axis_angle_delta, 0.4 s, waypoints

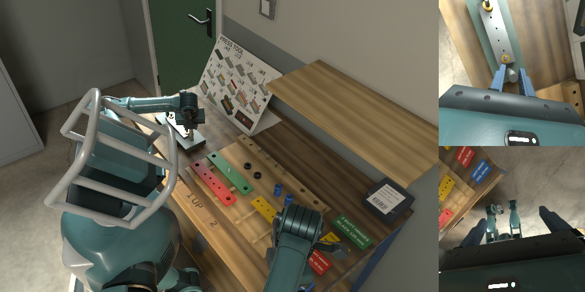R 375 -181 337, 0 0 -100, 0 -100 0, 110. L 230 582 101, 2 41 -91, 100 -3 0, 27. Base. Camera 194 -481 1055, 10 70 -71, 99 -14 0

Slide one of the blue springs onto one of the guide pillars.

right position: 0.0 0.0 0.0
left position: 1.2 -1.3 5.7; rotation: 0.59 0.12 -0.80 0.4
base: 0.0 0.0 0.0
